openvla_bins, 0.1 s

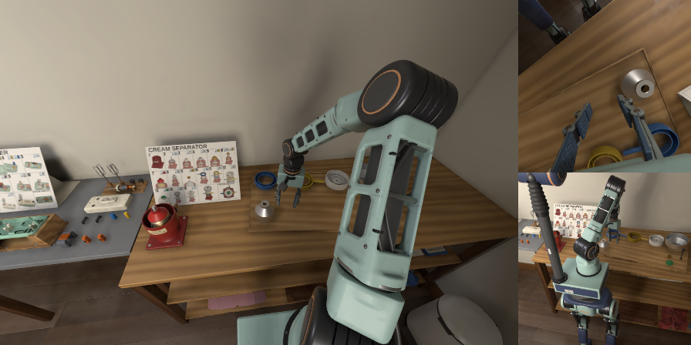R 119 125 804, 0 75 67, -98 -15 16, 58. Base. Camera 761, 0 -74 -67

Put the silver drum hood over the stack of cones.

128 128 128 128 128 128 107 128 128 128
